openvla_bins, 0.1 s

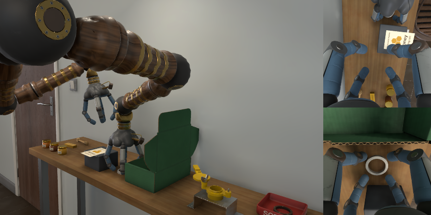R -171 269 1173, -3 99 14, -100 -2 -9, 70, tips 0 -45 179, 44 0 179, -1 45 179, -44 0 179. L -290 57 1281, 23 97 3, 15 0 -99, 69, tips 0 44 179, 44 0 178, 0 -44 178, -44 0 179. Base. Camera 1317, 3 -99 -15

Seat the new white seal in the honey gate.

128 129 128 128 128 128 91 128 128 128 128 128 128 128 128 128 128 128 128 128 128 128 128 128 128 90 128 128 128 128 128 128 128 128 128 128 128 128 128 128 128
